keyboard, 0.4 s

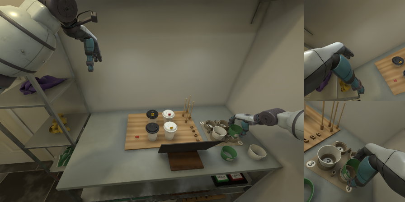R 590 651 566, 0 100 -1, -13 1 99, 75, tips 21 9 153, 33 104 155, 9 103 154. L -277 190 581, 0 100 0, 12 0 -99, 119, tips 22 14 152, 30 -130 154, 6 -130 154. Base. Camera 751, 0 58 81, 100 0 0

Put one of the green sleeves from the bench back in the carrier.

R> a1 f7 x1
